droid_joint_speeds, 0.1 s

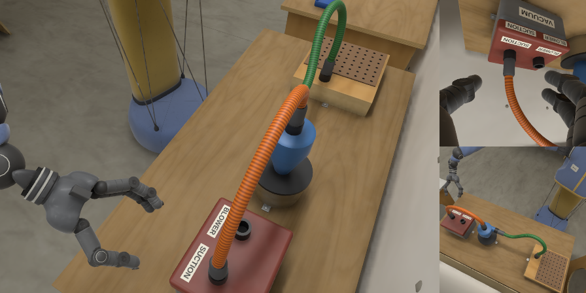R joints 99 62 -111 56 -34 40 -22, 1004 -709 303, 61 48 -63, -61 79 1, 94, tips 0 -59 176, 15 58 178, -15 58 178. Torso joints 704. Base. Camera 1300 -776 904, -45 42 -79, 67 74 1

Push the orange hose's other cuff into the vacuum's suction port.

[0.04, 0.04, 0.00, 0.05, -0.04, -0.02, -0.01, 0.38, 0.000, 0.000, 0.000, 0.000, 0.000, 0.000, 0.000, 0.000, 0.000, -0.001, 0.000, 0.000, 0.00]
